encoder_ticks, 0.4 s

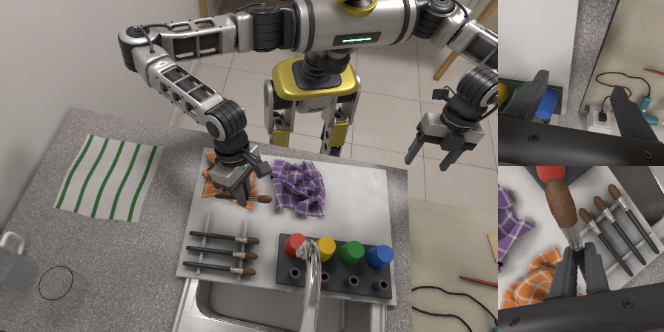R joints 121 79 -112 117 -89 73 -11, 437 -327 332, 39 12 -91, 71 -67 21, 10. L joints 86 38 -66 116 84 -102 55, 416 111 353, 24 -10 -97, 35 94 0, 72. Torso joints 444. Base. Camera 702 -379 1011, -45 10 -89, 16 99 3
3430,2948,779,3381,1037,2880,1924,10,3026,2479,1302,3373,3004,882,2674,72,444,0,0,2048

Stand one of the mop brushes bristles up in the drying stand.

3448,2915,753,3447,955,2733,2152,7,3026,2479,1301,3373,3004,882,2674,72,444,0,0,2048
